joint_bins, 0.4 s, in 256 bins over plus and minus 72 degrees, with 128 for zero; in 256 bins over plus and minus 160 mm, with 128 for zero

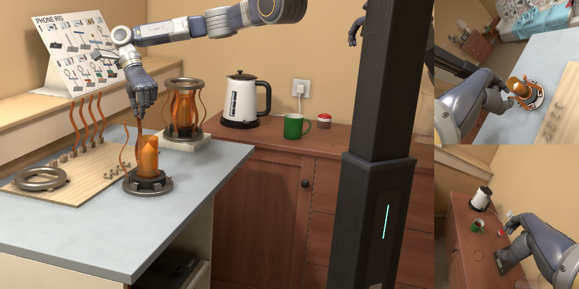R joints 89 46 -57 129 54 -91 9, 403 -337 382, 20 0 -98, 98 0 20, 46, tips 15 16 124, 23 77 125, 6 77 125, -10 41 66, -21 39 59. L joints 9 74 94 55 -113 -101 123, 347 505 211, -6 -2 -100, 99 16 -6, 7, tips 15 -31 124, 15 -62 125, 6 -43 68, -10 -40 61, -21 -40 55. Torso joints 790. Base. Camera -1107 981 637, 84 -43 -32, -44 -90 4

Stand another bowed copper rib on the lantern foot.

128 128 128 128 128 128 128 123 128 128 128 128 128 128 128 128 128 128 128 128 128 128 128 127 129 127 129 128 127 127 21 128 128 129 128 128 128 128 128 130 128 128 130 128 128 130 128 128 128 128
